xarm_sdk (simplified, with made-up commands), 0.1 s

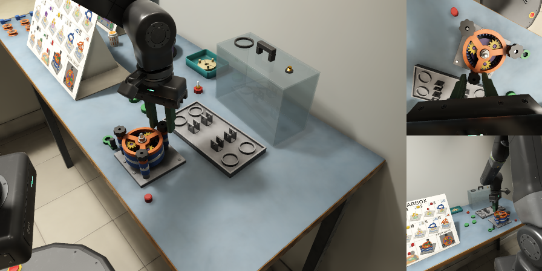R 486 20 84, 0 0 -100, -76 65 0, 32. Base. Camera 407 -542 567, 22 70 -68, 95 -31 -1
arm.set_servo_cartesian([486.1, 20.4, 84.4, -179.8, -0.1, -130.7])
arm.set_gripper_position(248)
base.move(0.0, 0.0, 0.0)

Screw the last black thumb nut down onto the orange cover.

arm.set_servo_cartesian([486.1, 20.7, 84.8, -179.9, -0.1, -123.2])
arm.set_gripper_position(310)
base.move(-0.1, 0.0, 0.0)
